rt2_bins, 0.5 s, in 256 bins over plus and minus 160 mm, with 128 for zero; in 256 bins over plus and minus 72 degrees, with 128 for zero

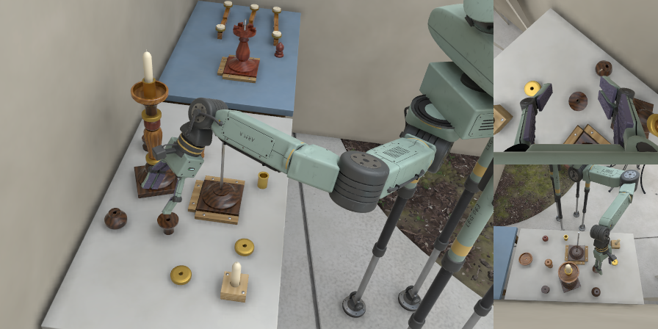R 878 -33 158, 49 13 -86, 36 -93 6, 80. Camera 893 771 978, -20 -72 -66, -98 21 7

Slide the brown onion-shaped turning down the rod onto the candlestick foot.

0 187 82 87 134 103 122 85
